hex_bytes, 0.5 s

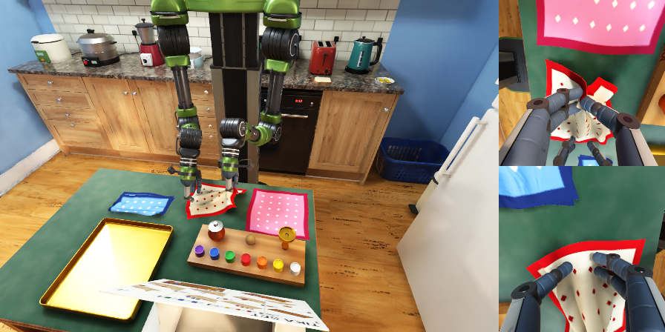R -225 703 683, 0 100 3, 17 -3 99, 29, tips 0 -22 145, 12 24 146, -12 25 146. L -70 658 672, 0 100 0, -17 0 -99, 0, tips 0 5 142, 12 -7 145, -12 -6 145. Base. Camera 1534, 0 63 78, 100 0 0

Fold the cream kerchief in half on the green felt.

8037FA88D800800800BFC8007F18048008008048007F0803800800800800800800FFF800800800800800800800800800800800800
